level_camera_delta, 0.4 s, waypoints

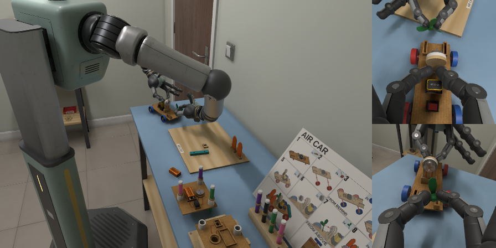R -18 658 1238, -60 29 74, 72 -19 66, 7, tips 0 -14 145, 23 95 135, 0 11 147, -23 98 133. L -99 649 1324, 47 64 -61, -79 0 -61, 3, tips 0 11 145, 23 -103 129, 0 -9 147, -23 -103 129. Base. Camera 743, 1 52 86, 100 -2 0

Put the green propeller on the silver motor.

R465497518514506540493t500501499i500501499m500498499r500500500 L500500500500500500501t500500500i500500500m500500500r500500500 B500500500
